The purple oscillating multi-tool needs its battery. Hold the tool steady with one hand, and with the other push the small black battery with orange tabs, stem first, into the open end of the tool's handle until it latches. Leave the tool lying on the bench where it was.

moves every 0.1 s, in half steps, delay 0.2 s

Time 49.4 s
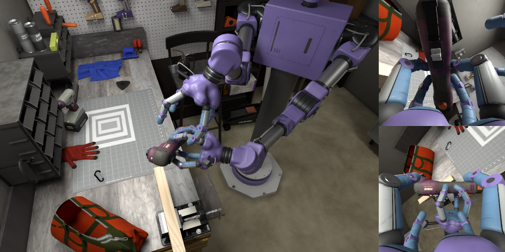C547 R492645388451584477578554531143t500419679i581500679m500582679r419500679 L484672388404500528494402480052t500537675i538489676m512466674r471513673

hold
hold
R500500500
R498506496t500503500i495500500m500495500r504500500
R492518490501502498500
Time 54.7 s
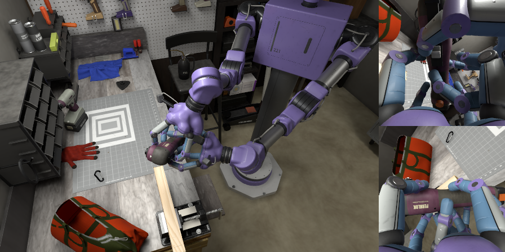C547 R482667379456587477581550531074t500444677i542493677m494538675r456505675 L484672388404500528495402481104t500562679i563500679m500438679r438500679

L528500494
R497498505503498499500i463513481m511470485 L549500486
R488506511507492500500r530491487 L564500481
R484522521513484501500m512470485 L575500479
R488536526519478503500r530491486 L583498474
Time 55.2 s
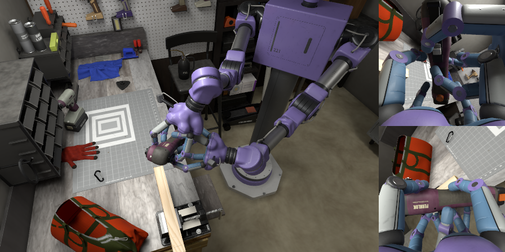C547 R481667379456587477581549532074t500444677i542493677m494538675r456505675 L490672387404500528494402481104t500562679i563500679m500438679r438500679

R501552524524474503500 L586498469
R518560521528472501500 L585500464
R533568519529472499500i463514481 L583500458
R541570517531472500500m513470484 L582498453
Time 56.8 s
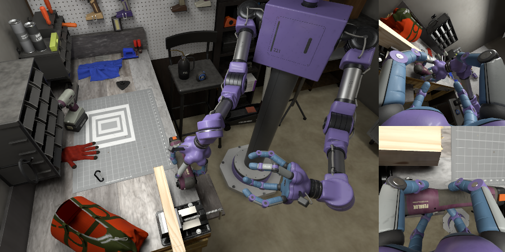C547 R493722395464593503545514588074t500444677i542493677m494538675r456504676 L550672355404500528494402481104t500562679i563500679m500438679r438500679

R503512499
R502502501
Rr530489486
hold
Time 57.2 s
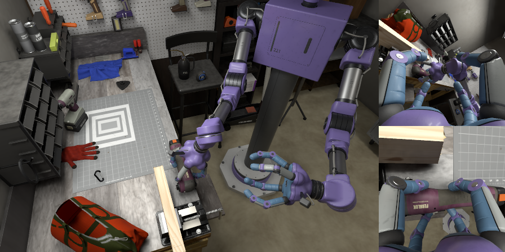C547 R493728395464593504545514588074t500444677i542493677m494538675r456504676 L551672355404500528494402481104t500562679i563500679m500438679r438500679

hold
R503490499t500505499i479506491m505484493r516496494
R501488498t500501500i499500500m500499500r501500500
R501488498t500498500i502500500m500502500r498500500
R500490500t500496500i504501500m501504500r497500500
R502494501t500490500i518503501m503518501r487497500
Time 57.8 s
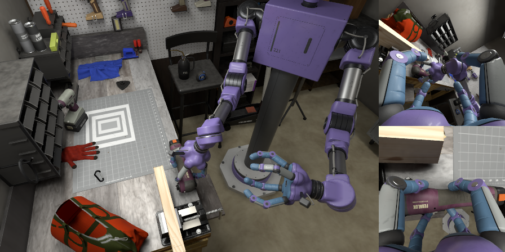C547 R493727395464593504545514588076t500443677i542492677m493538676r454505676 L551672355404500528494402481104t500562679i563500679m500438679r438500679

R502496501t500479501i527505502m505536502r475495501
Rt500484501i523505501m505529502r473494500
R502498501t500495501i514504501m504516501r478493500
R509492501t500505500r490496500
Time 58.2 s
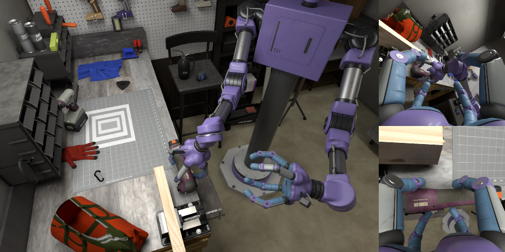C547 R493726395464593504545514588096t500434677i553494678m495550677r444505677 L551672355404500528495402481104t500562679i563500679m500438679r438500679

R516482501r503500501
R522464500t500503500i501501500r508501501
R522446500r507501501
R517430499
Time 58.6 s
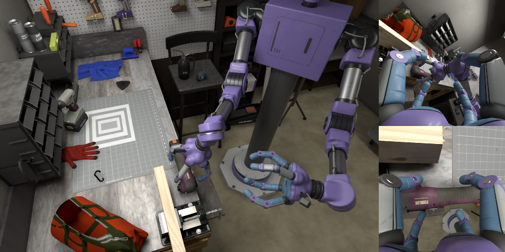C547 R494724395464593504545514588127t500426678i571499679m499572679r420499678 L551672355404500528494402481104t500562679i563500679m500438679r438500679

R511422498
R504418498
R501418498
R500426500
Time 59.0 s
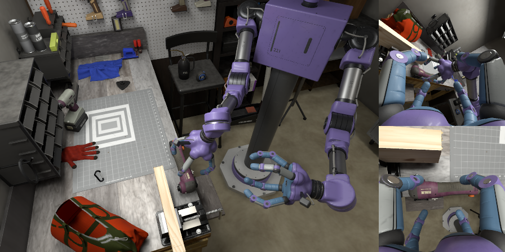C547 R499709395464593503545514588125t500428678i572500679m500572679r427500679 L551672355404500528495402481104t500562679i563500679m500438679r438500679

R500434500
R498446499
R500460500
R500480500
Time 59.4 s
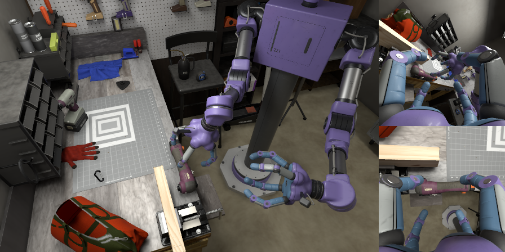C547 R499695395464593503545514588125t500428678i572500679m500572679r428500679 L551672355404500528495402481104t500562679i563500679m500438679r438500679

R500494500
hold
hold
hold
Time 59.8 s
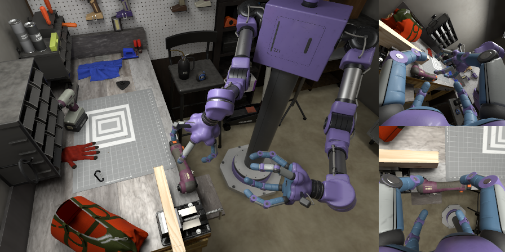C547 R499688395464593503545514588125t500428678i572500679m500572679r428500679 L551672355404500528495402481104t500562679i563500679m500438679r438500679

hold
hold
hold
hold
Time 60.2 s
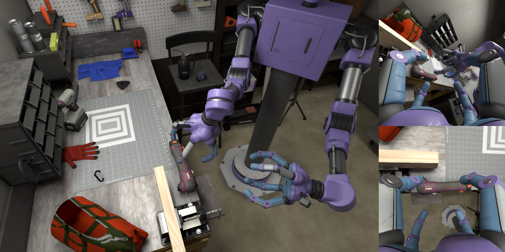C547 R499688395464593504545514588125t500428678i572500679m500572679r428500679 L551672355404500528494402481104t500562679i563500679m500438679r438500679

hold
hold
hold
hold
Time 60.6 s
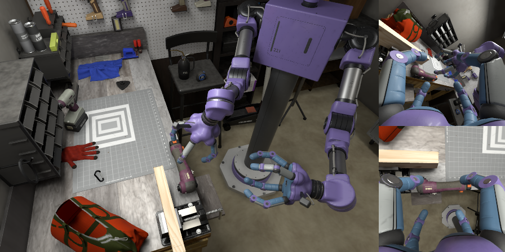C547 R499688395464593504545514588125t500428678i572500679m500572679r428500679 L551672355404500528495402481104t500562679i563500679m500438679r438500679

done
